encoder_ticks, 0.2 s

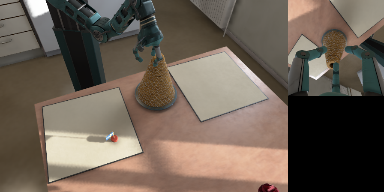R joints -69 54 90 -18 -106 -164, 304 496 306, 0 0 -100, -74 -67 0, 56, tips 0 -37 153, 32 18 153, -31 18 152. Torso joints 782. Base. Camera 1029 549 948, -63 -7 -78, -11 99 0
1263,2666,3067,1848,838,186,56,0,-37,153,32,18,153,-31,18,152,782,0,0,2048

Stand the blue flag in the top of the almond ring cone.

1323,2638,3070,1846,860,194,56,0,-36,153,32,19,153,-31,18,152,782,0,0,2048
